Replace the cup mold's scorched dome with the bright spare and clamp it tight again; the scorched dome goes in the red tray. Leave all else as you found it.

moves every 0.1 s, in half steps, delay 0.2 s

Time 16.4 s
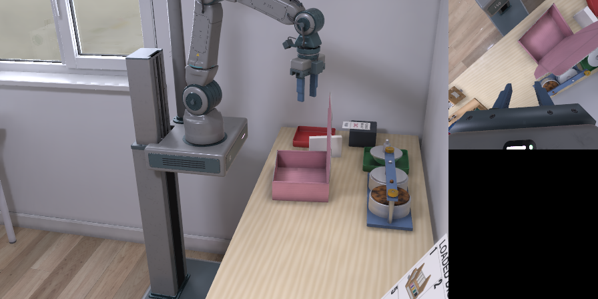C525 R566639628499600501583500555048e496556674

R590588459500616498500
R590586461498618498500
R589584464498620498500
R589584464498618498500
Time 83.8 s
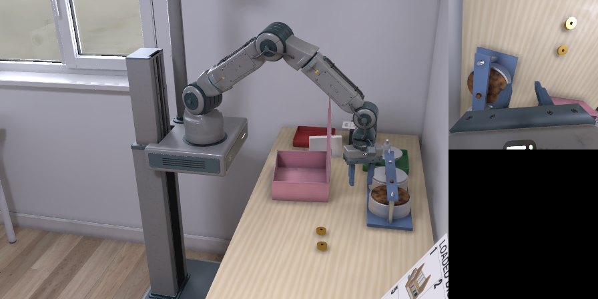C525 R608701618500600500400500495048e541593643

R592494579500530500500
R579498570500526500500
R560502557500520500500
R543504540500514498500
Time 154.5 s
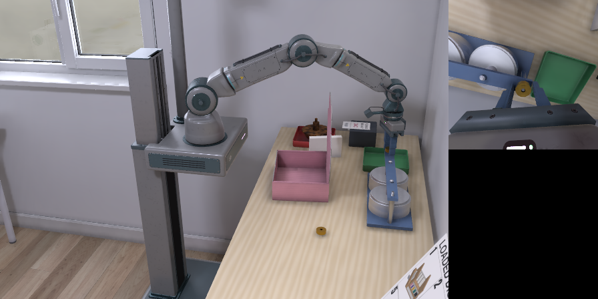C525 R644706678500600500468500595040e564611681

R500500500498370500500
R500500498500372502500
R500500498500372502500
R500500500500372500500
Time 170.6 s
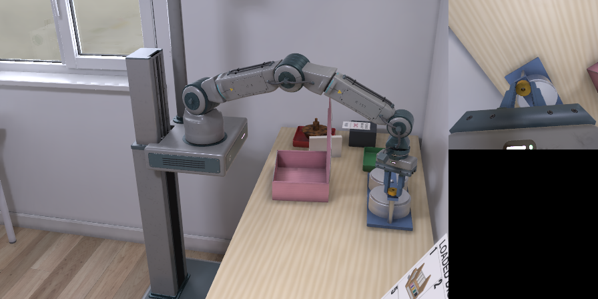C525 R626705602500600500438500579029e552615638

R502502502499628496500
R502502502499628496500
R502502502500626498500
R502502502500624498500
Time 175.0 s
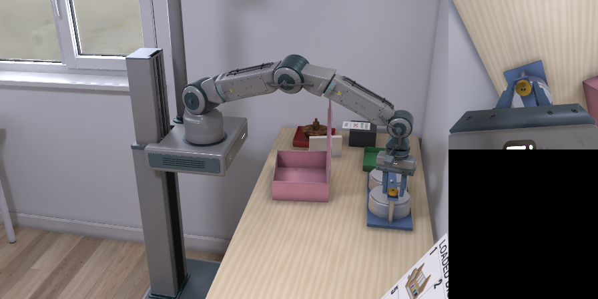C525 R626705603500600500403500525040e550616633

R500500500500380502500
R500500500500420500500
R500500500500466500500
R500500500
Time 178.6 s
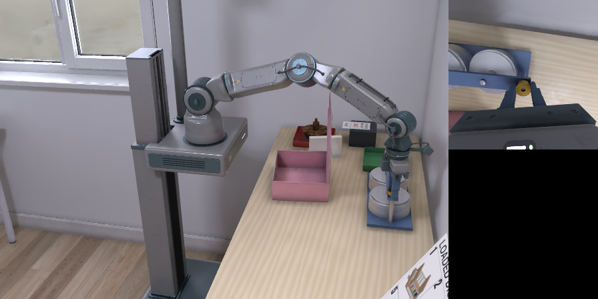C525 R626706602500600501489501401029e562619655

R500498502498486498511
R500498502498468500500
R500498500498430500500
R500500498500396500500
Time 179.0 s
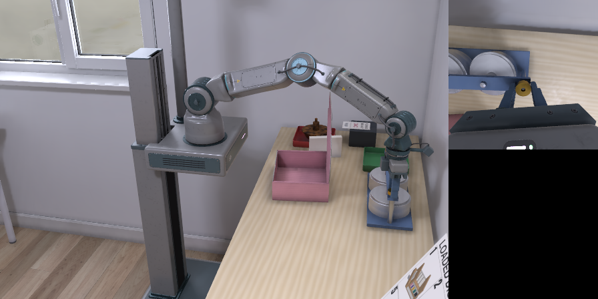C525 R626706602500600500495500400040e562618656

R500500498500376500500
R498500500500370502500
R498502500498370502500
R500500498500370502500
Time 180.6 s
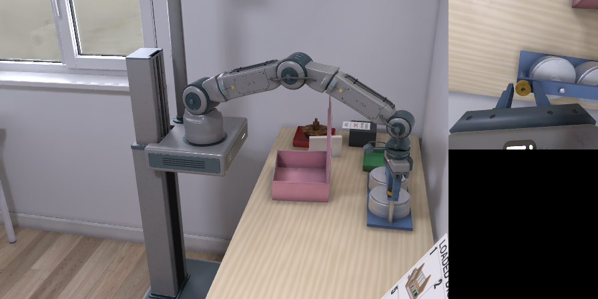C525 R626706602500600500480500598040e553615639

R500500500500370502500
R500502500500370502500
R500500500500370500500
R500500500500372500500
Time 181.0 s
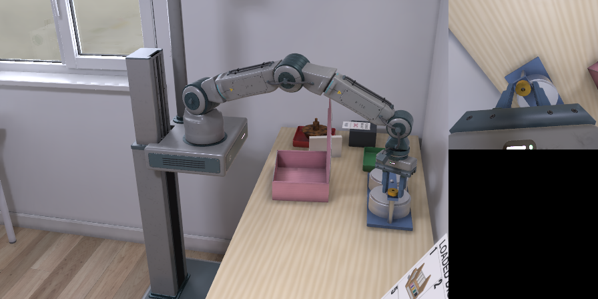C525 R626706602500600500411500546040e550616634

R500498500500372500500
R500500500500380500500
R500500500500420500500
R498502500500466500500
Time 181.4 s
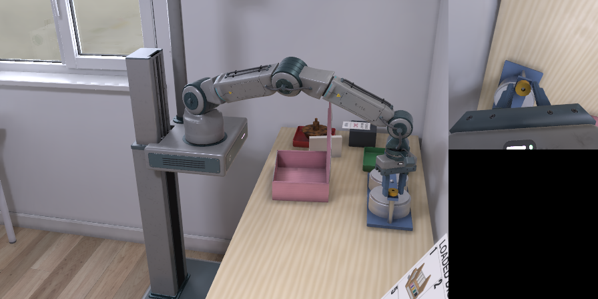C525 R626705602500600500408500460040e548617630

hold
R500500500
hold
R500498500498508500478
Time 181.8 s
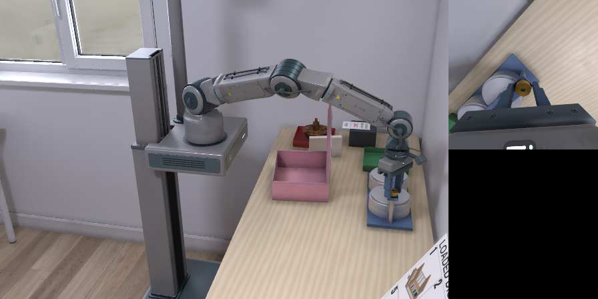C525 R626706602500600500421500439040e547618629

R500500500498520500500
R500500500500550500500
R500500500500588500500
R500500500500616500500
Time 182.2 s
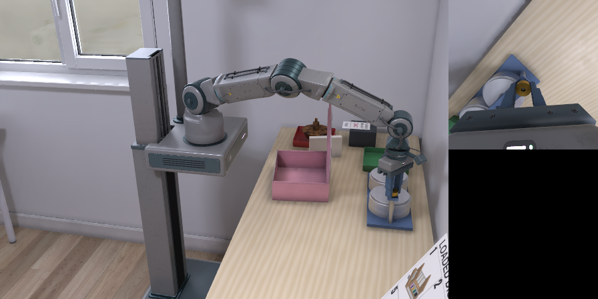C525 R626706602500600500416500446029e548617630

R500498500500628498500
R500498500500630498500
R500498500500630498500
R500498500498628498500
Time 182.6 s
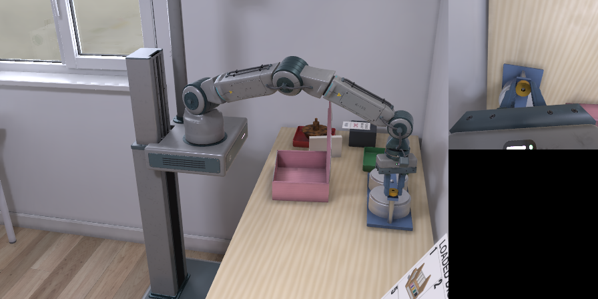C525 R626706602500600500402500522029e550616634

R500498500498628498500
R500498500498630498500
R500498500498630498500
R500498500498630498500
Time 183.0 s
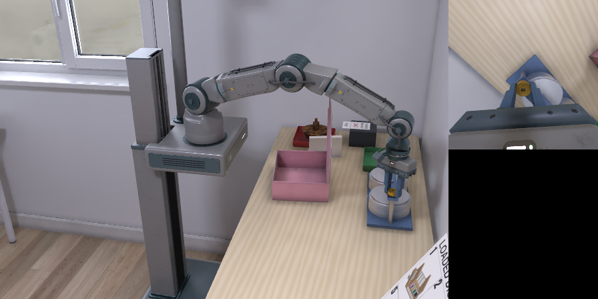C525 R626706602499600500456499590029e553615639

R500498500498630498500
R500496500498630498500
R500496500498628498500
R500496500498628498500
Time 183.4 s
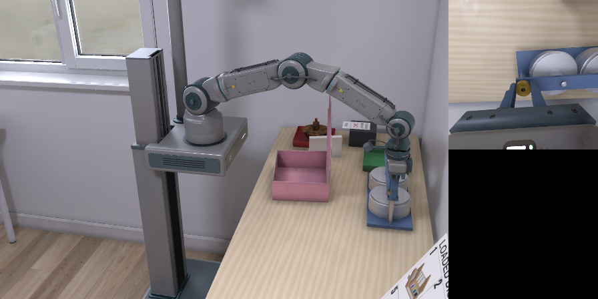C525 R626706602500600500543500590029e555615643

R500496500498630498500
R500496500498630498500
R500496500498630498500
R502496500500630498500
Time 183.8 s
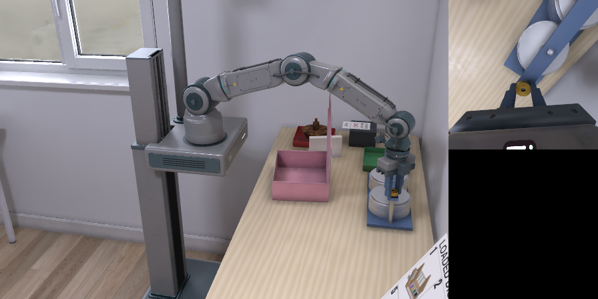C525 R626706602499600500597500523029e558616648

R502496502500628498500
R502496502497628496500
R502496502497630496500
R502496500497630496500
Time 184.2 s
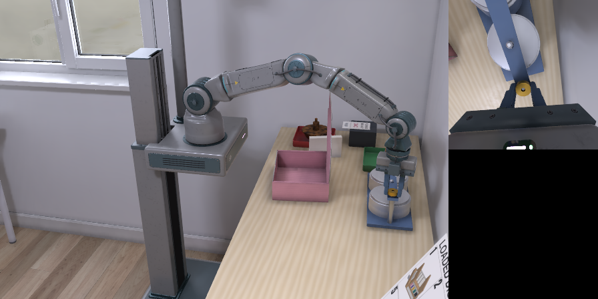C525 R626706602499600501579501439029e560617652

R500496500498630498500
R502494500498602498500
R502494502498556498500
hold
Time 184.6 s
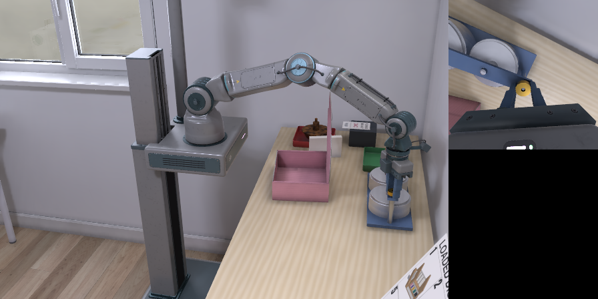C525 R626706602499600501503501400029e562619655

hold
hold
R502494500498484498511
R502494500498466498500
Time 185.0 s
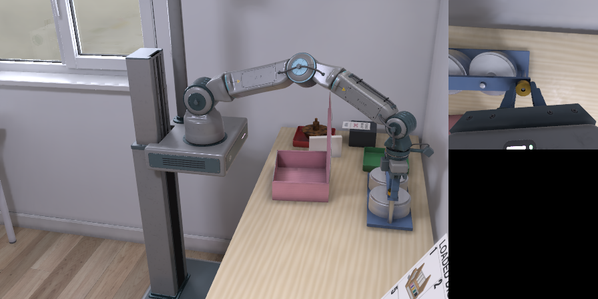C525 R626706602499600501488500401029e562619655

R500496500498428500500
R498502500498394502500
R498502498500374502500
R498500500500372502500
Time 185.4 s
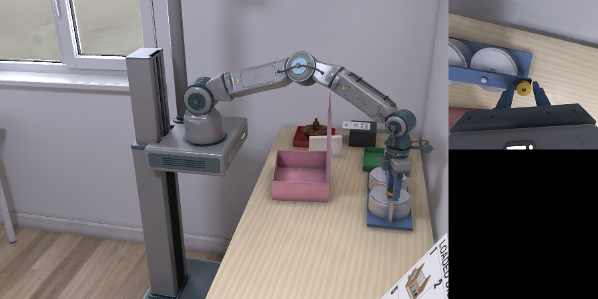C525 R626706602500600500522500402040e561618654

R498502498500372502500
R500502500500370502500
R500500500500370502500
R500498500500370502500e491496485
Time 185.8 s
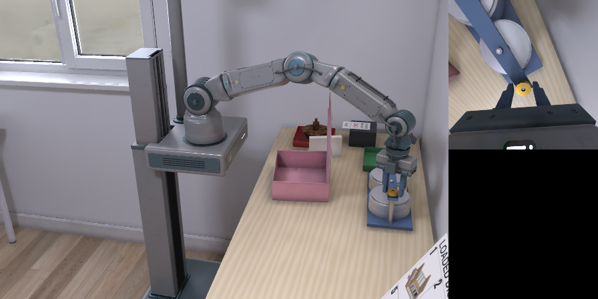C525 R626706602500600499589500455040e559616650

R498500500500372502500
R500502500500372502500
R500500500500370502500
R500500498500370502500
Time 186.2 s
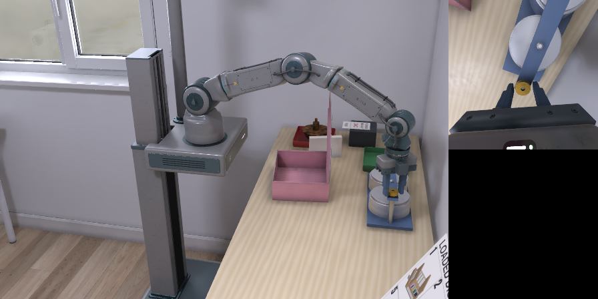C525 R626706602500600499595500531040e558615648

R498500500500370502500
R500500500500372502500
R500500500500372502500
R500500500500372502500
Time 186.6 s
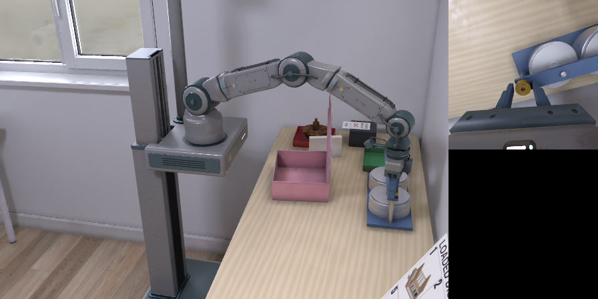C525 R626706602500600500535501594040e555615643

R500500500500370502500
R500500500500370502500
R500500500500370502500
R500500500500370502500
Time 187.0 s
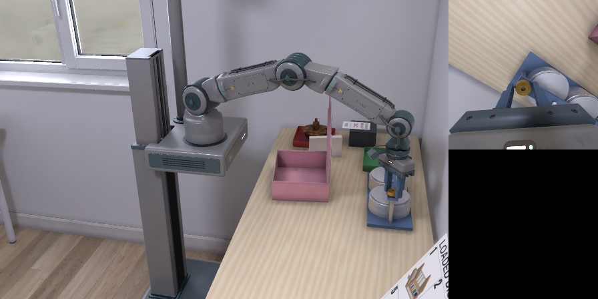C525 R626706602500600500440500580040e552615637

R500500500500372500500
R500500500500372500500
R498500500500372502500
R498500500500378502500
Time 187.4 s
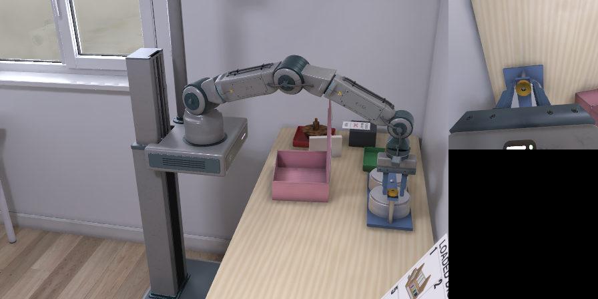C525 R626706602500600500400500503040e549616633

R500500500500420500500
R500500500500466500500
hold
hold
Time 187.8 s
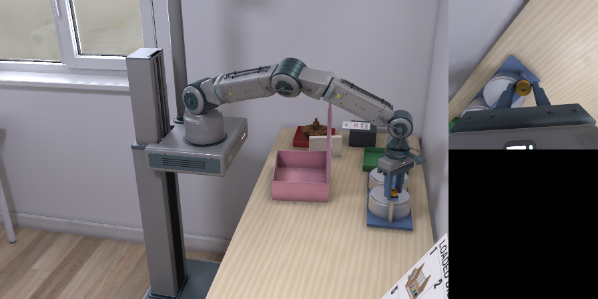C525 R626706602500600499421500439040e548617630

R500500500502514500478
R500500500502534500500
R500500500502570500500
R500500500500604498500
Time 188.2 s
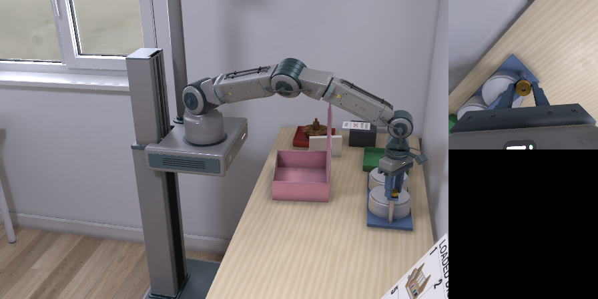C525 R626706602500600500418500443029e548618631

R500500500500624498500
R500500500500630498500
R500500500500630498500
R500500500500630498500
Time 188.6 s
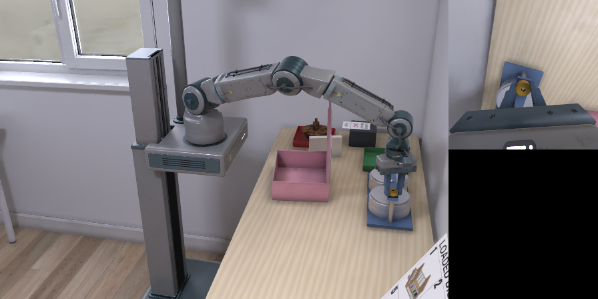C525 R626706602500600500401500510029e550616634

R500500500500630498500
R500500500500630498500
R500500500500630498500
R500500500500630498500
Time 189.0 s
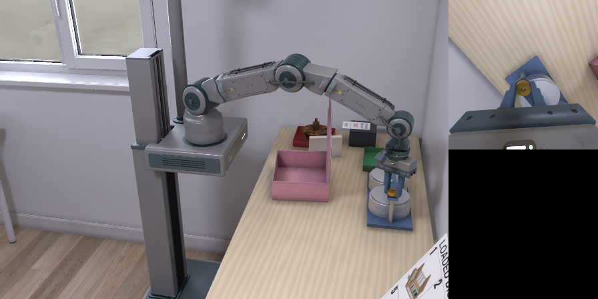C525 R626706602500600501446499584029e553615639

R500500500498628500500
R500500500498628500500
R500500500500630500500
R500500500498630500500
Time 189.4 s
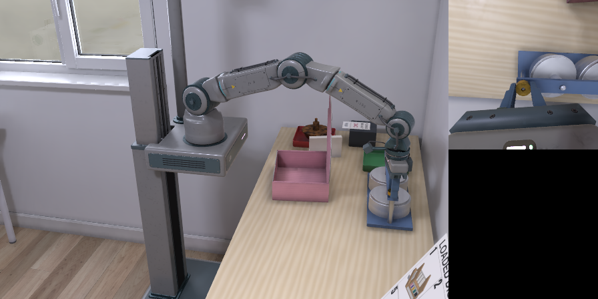C525 R626706602500600501532499595029e555615643

R500500500498630498500
R500500502500630498500
R500500502500630500500
R500500502500628500500
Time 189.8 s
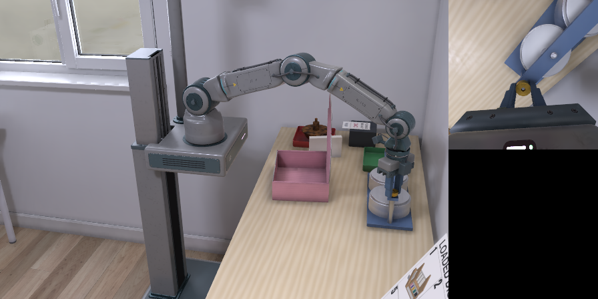C525 R626706602500600500594500534029e558616647

R500500502500628498500
R500500502500630498500
R500500502500630498500
R500500500498630498500
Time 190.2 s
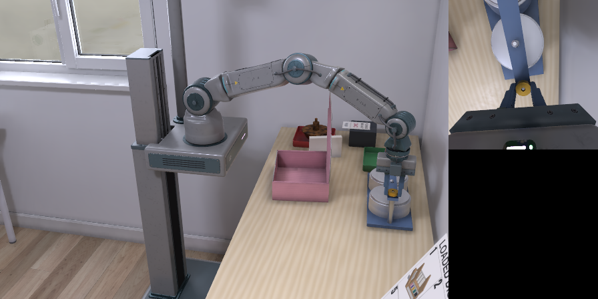C525 R626706602500600501591500458029e559617651

R500500502498628498500
R500500502500622498500
R500500502500580498500
R500500502498534500500
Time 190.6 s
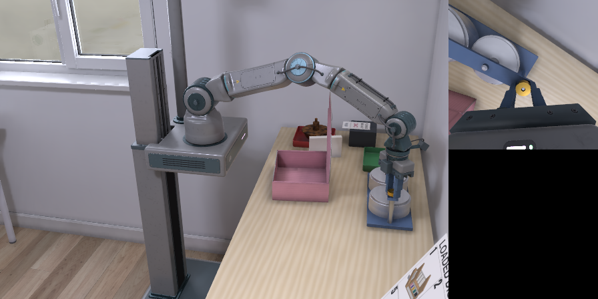C525 R626706602500600501514501401029e562619655

hold
hold
R500500502500486500511
R500500502500466500500
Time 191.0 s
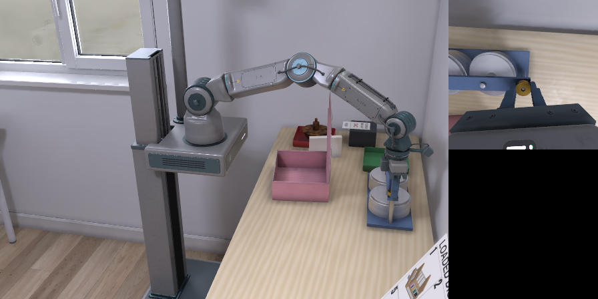C525 R626706602500600501488501401029e562619656

R500500502498428500500
R500500498498394500500
R499500496500374500500
R500500498500372502500
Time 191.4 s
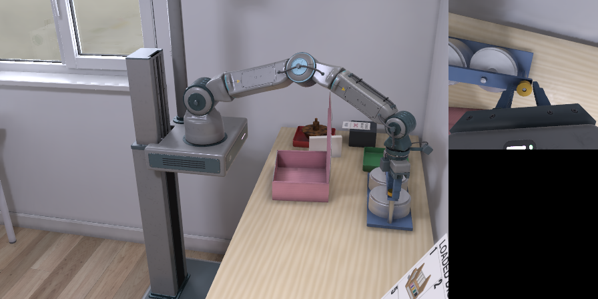C525 R626706603500600500521500402040e562618655

R500500500500370502500
R500500502500370500500
R500500498500370500500
R498500498500372500500
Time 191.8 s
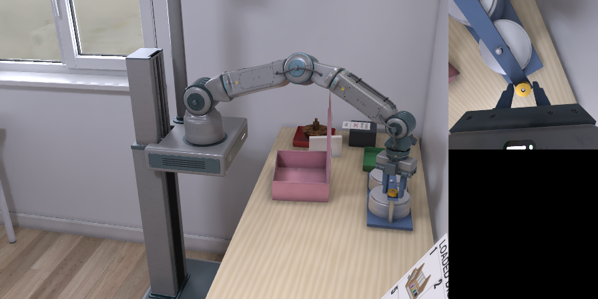C525 R626706603500600500590500455040e559617650

R500500500500372502500
R500500500500372502500
R500500500500370502500
R498500500500370500500
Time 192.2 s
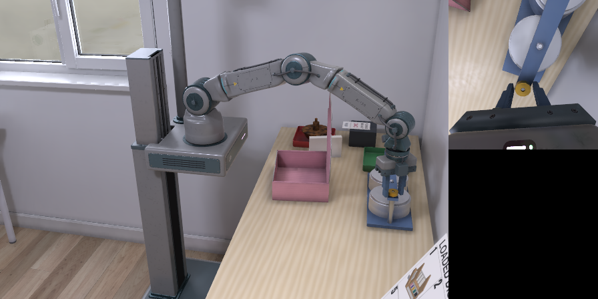C525 R626706602500600500591500541040e557616646

R498500500500370500500
R500500500500372500500
R502500500500372502500
R500500500500370502500
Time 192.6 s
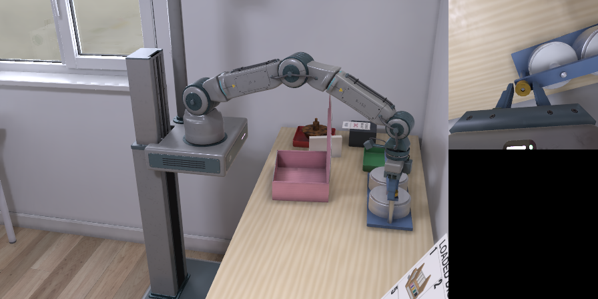C525 R626706602500600500524500597040e554615641

R498500500500370500500
R498500500500370500500
R500500500500372500500
R500502500500372502500
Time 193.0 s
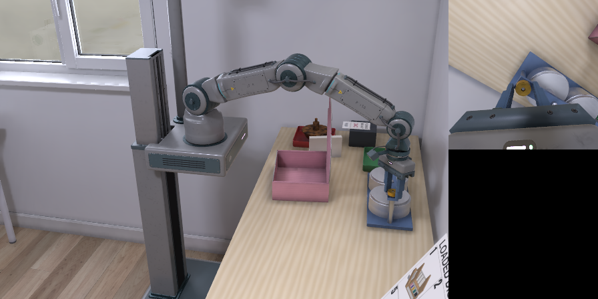C525 R626706602500600500440500580040e551615637

R500500498500370500500
R500500500500370500500
R500500500500370500500
R500500500500380500500
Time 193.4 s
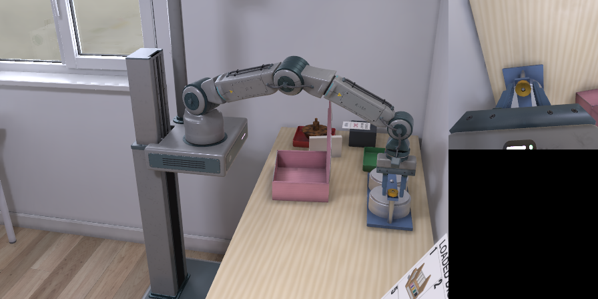C525 R626706602500600500400500503040e549617632

R500500500500420500500
hold
hold
hold
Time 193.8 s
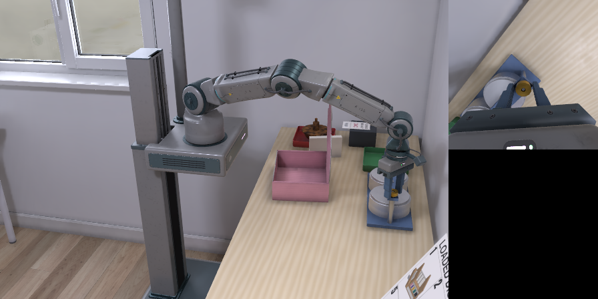C525 R626706602500600500419500441040e548618630

R500500500500500500500
hold
hold
R500498500500514500478
R500498500500532500500
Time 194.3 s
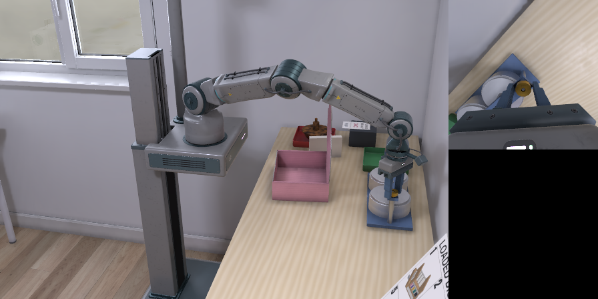C525 R626706602500600500421500438040e548618630

R500498500500568500500
R500498500500602498500
R500498500500620498500
R500498500500624498500
